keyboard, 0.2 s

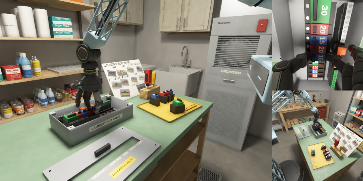R -221 333 729, -2 100 2, -74 -3 67, 34, tips 0 -30 174, 30 95 176, 0 28 177, -30 94 176. Camera 424, 0 31 95, 100 -1 0

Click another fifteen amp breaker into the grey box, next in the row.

> a1 r7 s1 x13 thumb 0 -33 13 middle 0 47 24
